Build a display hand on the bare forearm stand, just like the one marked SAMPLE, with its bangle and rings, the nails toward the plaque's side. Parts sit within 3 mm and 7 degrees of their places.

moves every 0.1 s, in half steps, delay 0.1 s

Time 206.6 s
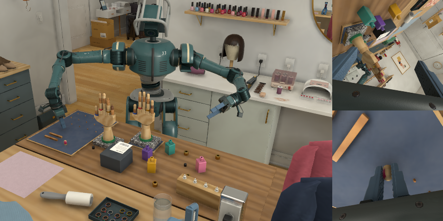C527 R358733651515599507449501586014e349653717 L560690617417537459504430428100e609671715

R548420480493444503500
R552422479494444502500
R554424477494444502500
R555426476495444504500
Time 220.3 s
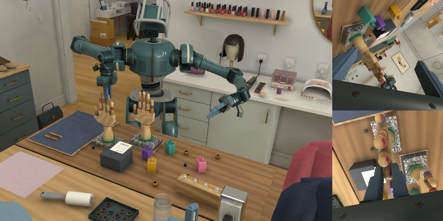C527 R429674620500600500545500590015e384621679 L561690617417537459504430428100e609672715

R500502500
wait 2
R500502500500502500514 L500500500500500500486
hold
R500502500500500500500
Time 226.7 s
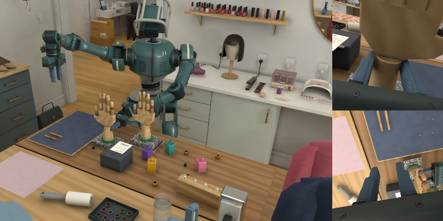C527 R366652622500600500545500589029e369621693 L426716621454504411411499546042e519682672

L502482499
L502468499
L498456501
L500452503497502503500
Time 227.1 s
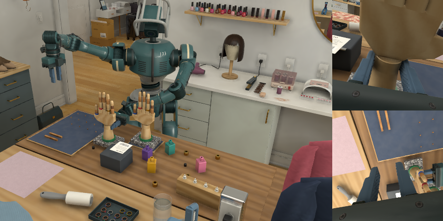C527 R366652622500600500545500589029e369621693 L426713620455506411411499545042e520680672

L503452510
L508454517
L510454525
L513450528
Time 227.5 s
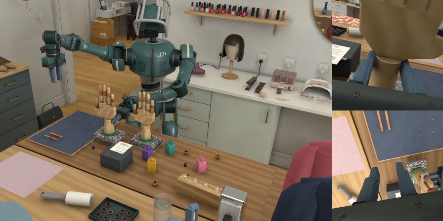C527 R366652622500600500545500589029e369621693 L427705623454506411411499546042e523676669

L513444528497502503500
L513440526
L512438524497502503500e515468490
L509438521e514466492
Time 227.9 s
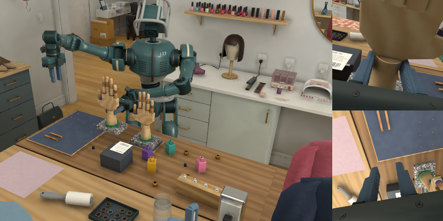C527 R366652622500600500545500589029e369621693 L431693629453506412412499547042e528669667

L508438519e512468493
L508438517497502503500e511468494
L507438515
L504436512
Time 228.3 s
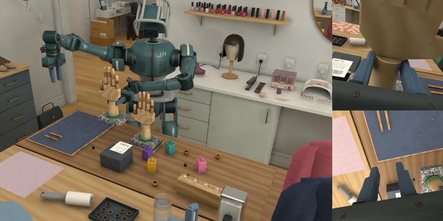C527 R366652622500600500545500589029e369621693 L432681633452506412412499548042e531662665

L504438512497502503500
L505440509
L505438506
L503438507497502503500
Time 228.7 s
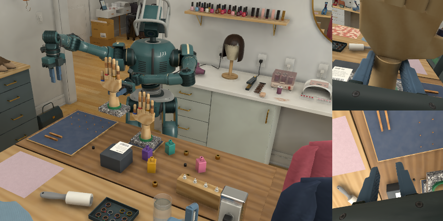C527 R366652622500600500545500589029e369621693 L433669634451506413413499549042e533656664

L502438506
L501438504
L501438502
L501438502497502503500
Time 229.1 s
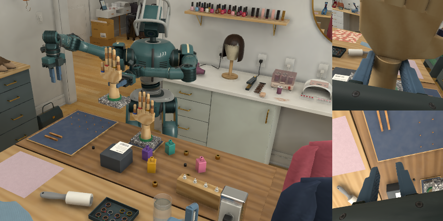C527 R366652622500600500545500589029e369621693 L434657635451506413413499549042e534649664

L500440500
L502440499
L497438497496502501500
L496438495
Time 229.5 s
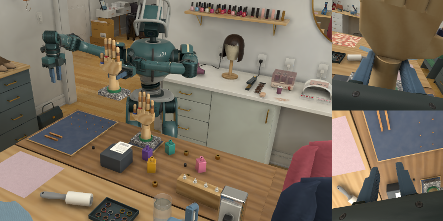C527 R366652622500600500545500589029e369621693 L433646634449505414414500551042e535643665

L495438491
L496440488498502501500
L492440483
L491444479
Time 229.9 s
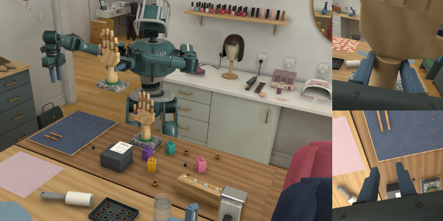C527 R366652622500600500545500589029e369621693 L432634631448506415414500552042e535637666

L488454476497502503500
L486462473
L485474469
L485484469
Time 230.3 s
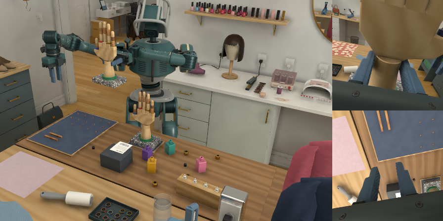C527 R366652622500600500545500589029e369621693 L429627625448505415415499552042e532634667

L487492474
L492496483
L498498494
L500496500
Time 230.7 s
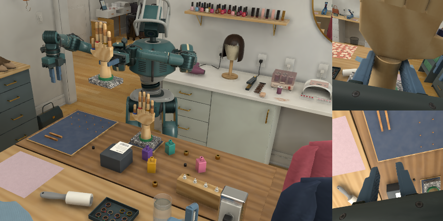C527 R366652622500600500545500589029e369621693 L426627620448505415415499552042e530635667

hold
hold
L503494503497502503500
hold
L501494502
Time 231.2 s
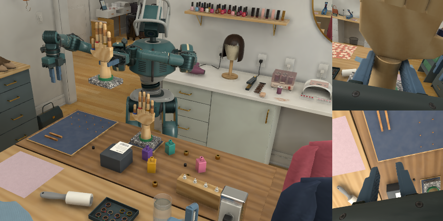C527 R366652622500600500545500589029e369621693 L426627620447504415415499553042e530635667

B501502500
B502505500
B504508500
B505510500
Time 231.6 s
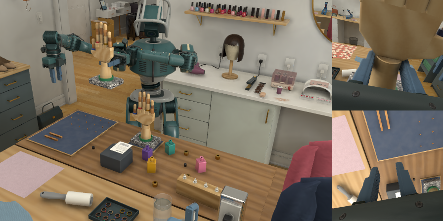C527 R367652621500600500545500589029e370621692 L427627620447504415415499553042e531635667

B506513500
B507515500
B509517500
B510520500
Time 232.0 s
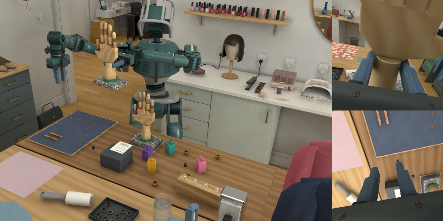C527 R374652618500600500545500589029e378621689 L435627617447504415415499553042e539635663

B510522500
B511524500
B512526500
B514528500
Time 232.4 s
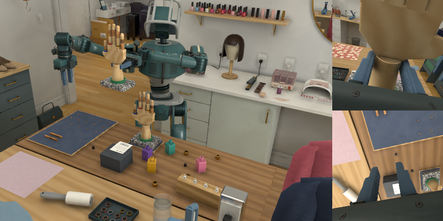C527 R385652614500600500545500589029e388621685 L445627612447504415415499553042e549635659

B515530500
B515531500
B515533500
B516534500
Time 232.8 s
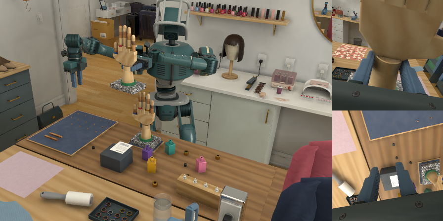C527 R398652608500600500545500589029e402621679 L459627606447504415415499553042e563635653

B517535500
B518537501
B518538501
B519538500
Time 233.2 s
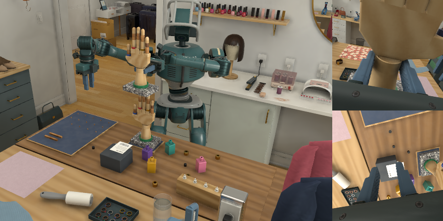C527 R415652600500600500545500589029e418621672 L476627599447504415415499553042e580635646

B519539500
B519540500
B519540500
B519540500
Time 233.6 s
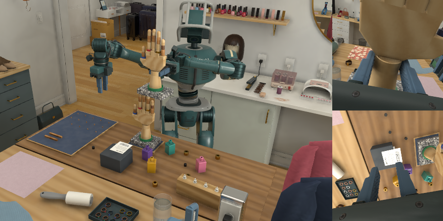C527 R433652593500600500545500589029e436621664 L493627592447504415415499553042e597635638

B519540500
B519539500
B519539500
B519539501
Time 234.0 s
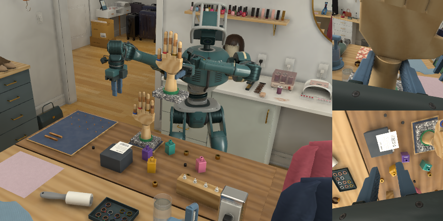C527 R448652586500600500545500589029e449621658 L509627585447504415415499553042e611635633

B518538501
B518537500
B517536500
B517535500
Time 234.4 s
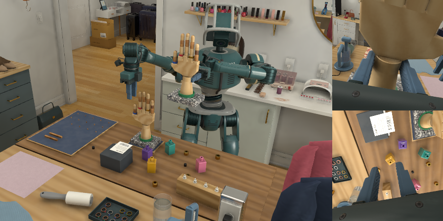C527 R467652578500600500545500589029e471621649 L528627577447504415415499553042e632635624

B516534500
B515532500
B515531500
B514529500
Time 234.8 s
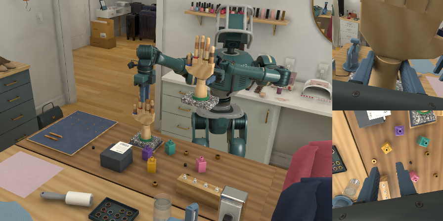C527 R482652572500600500545500589029e485621643 L543627571447504415415499553042e646635618

B513527500
B512525500
B511523500
B510521500
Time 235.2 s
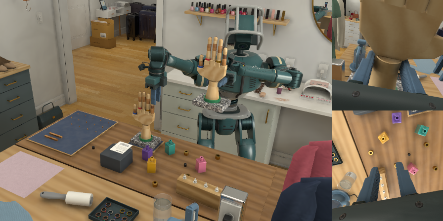C527 R492652568500600500545500589029e494621639 L553627566447504415415499553042e655635614

B509519500
B508516500
B507514500
B505512500
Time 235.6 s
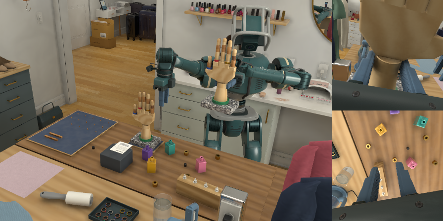C527 R501652564500600500545500589029e504621635 L562627563447504415415499553042e665635610

B504509500
B503506500
B502504500
hold
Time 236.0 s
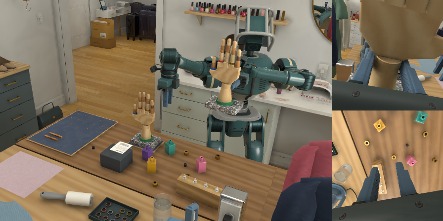C527 R504652563500600500545500589029e507621634 L565627561447504415415499553042e668635608

hold
hold
hold
hold
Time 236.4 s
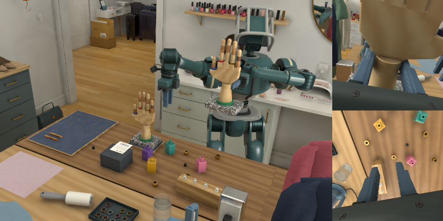C527 R504652563500600500545500589029e507621634 L565627561447504415415499553042e668635608

hold
L503490503
L507488502
L516492500
L527500499
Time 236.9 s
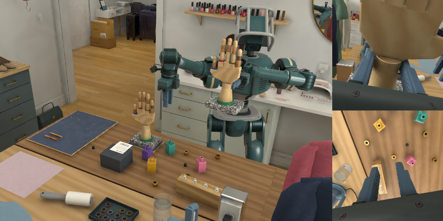C527 R504652563500600500545500589029e507621634 L566627561447504415415499553042e670635608

L536510497
L540520496
L546530494
L551536493
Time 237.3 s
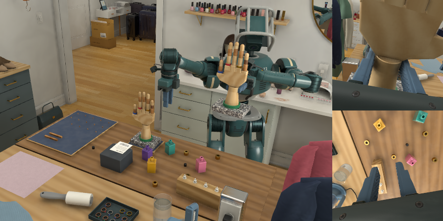C527 R504652563500600500545500589029e507621634 L575632560447504415415499553042e679639607

L555540492
L555542494
L555542494
L552542494
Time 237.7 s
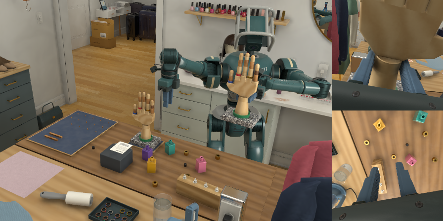C527 R504652563500600500545500589029e507621634 L587643558447504415415499553042e691646607

L553542493
L552542494
L552544494
L549544494
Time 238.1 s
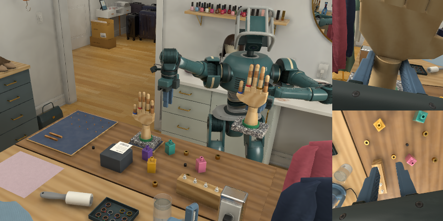C527 R504652563500600500545500589029e507621634 L597652556447504415415499553042e699652609

L549544494
L549544494
L549542494497500503500
L547542495
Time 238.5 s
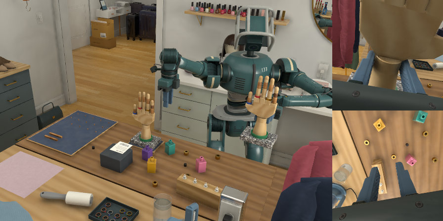C527 R504652563500600500545500589029e507621634 L609665554447503415415499553042e712662615

L547544495
L547544495
L547544495
L546544496
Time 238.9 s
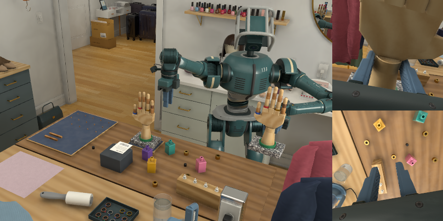C527 R504652563500600500545500589029e507621634 L619676552447503415415499553042e720669621

L545544495
L546544494
L546544494
L545544495497498500500
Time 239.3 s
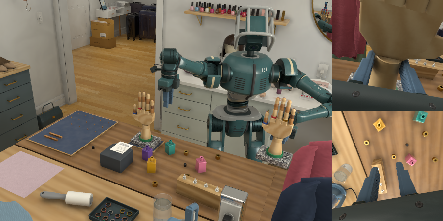C527 R504652563500600500545500589029e507621634 L629688551447503415415499553042e727676628

L543542496
L542542495
L539540497
L533536496
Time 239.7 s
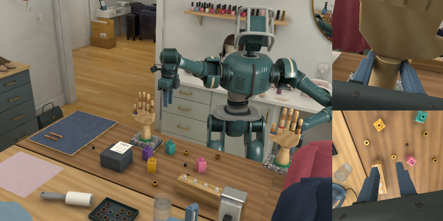C527 R504652563500600500545500589029e507621634 L638699549447503415415499553042e730682635

L526526497
L517520499
L508512501
L506504501
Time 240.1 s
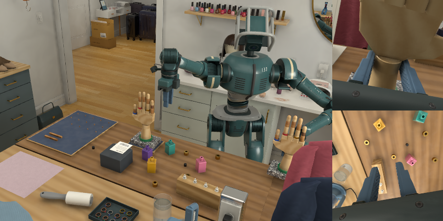C527 R504652563500600500545500589029e507621634 L642706549447503415415499553042e731686638

L501494502497500503500
hold
L498492501
hold
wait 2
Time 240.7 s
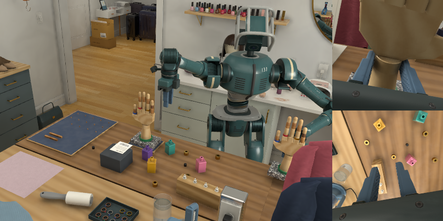C527 R504652563500600500545500589029e507621634 L643706549447503415415499553042e731686638

L500490503
hold
L500490503
hold
L498492501
hold
L498494501
L500498503
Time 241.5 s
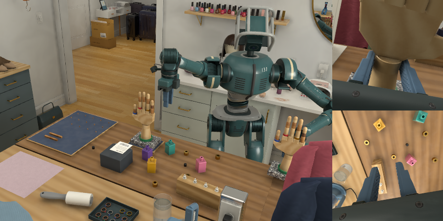C527 R504652563500600500545500589029e507621634 L643705549447503415415499553042e731686638

L500504503
L498512501
L498520501
L498526501
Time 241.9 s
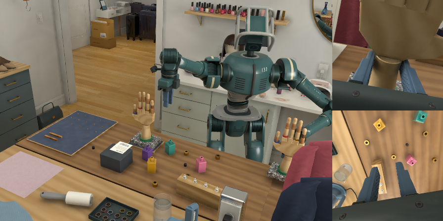C527 R504652563500600500545500589029e507621634 L643709549447503415415499553042e730689639

L500528503
L501522502
L500514503
L498506501e496504498
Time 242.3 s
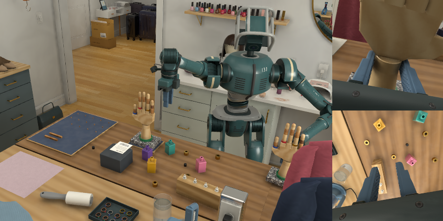C527 R504652563500600500545500589029e507621634 L643715549447503415415499553042e728692640

L498500501497500503500
hold
hold
L501500502500500500540
